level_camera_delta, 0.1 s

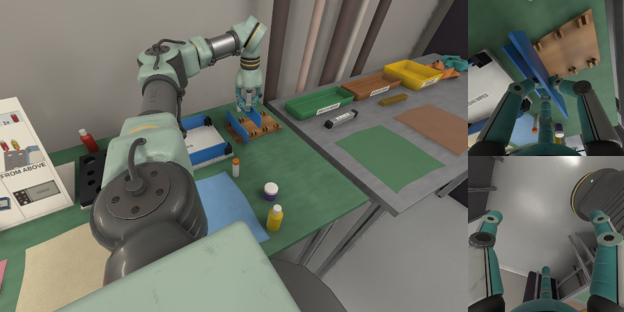R 464 275 -443, 0 100 0, -47 0 88, 142, tips 0 -82 147, 71 41 147, -71 41 147. L 48 423 666, 0 100 1, 87 0 49, 0, tips 0 12 146, 5 -3 146, -4 -3 146. Base. Head 62 45. Camera 526, 0 71 71, 100 0 0

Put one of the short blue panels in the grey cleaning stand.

R500500500 L461484480500500500539t500472481i467518468m534521465 B500500500
